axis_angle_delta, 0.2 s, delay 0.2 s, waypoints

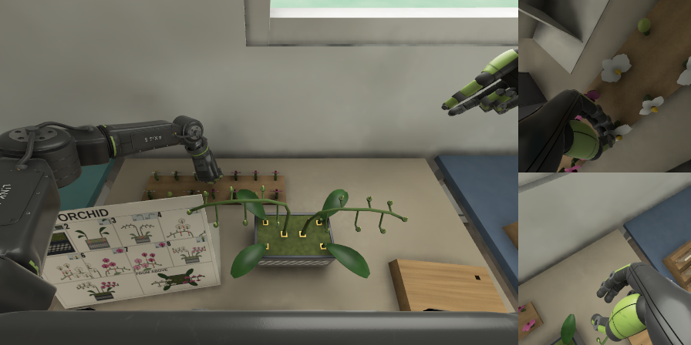R 431 -366 435, -2 55 -83, 44 -74 -50, 25, tips 15 27 124, 23 67 125, 6 67 125, -10 40 66, -21 39 60. L 539 162 67, 52 -24 -82, 85 1 53, 0, tips 15 -39 124, 23 -54 126, 6 -54 125, -10 -40 63, -22 -39 57. Base. Head 0 54. Camera 96 -1 683, 58 0 -81, 0 -100 0

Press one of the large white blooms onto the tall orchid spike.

right position: 0.0 0.0 0.0; rotation: -0.40 -0.89 0.21 0.5; gripper: 2.5; thumb: 0.0 0.0 -0.1; index: 0.0 0.0 0.0; middle: 0.0 -0.1 0.0; ring: 0.0 0.0 0.0; little: 0.0 0.0 -0.1
left position: 0.0 0.0 1.6; gripper: 0.0; thumb: 0.1 -0.3 -0.1; index: 0.0 0.2 0.0; middle: 0.0 0.2 -0.1; ring: 0.0 0.0 -0.1; little: 0.0 0.0 -0.1
base: 0.0 0.0 0.0
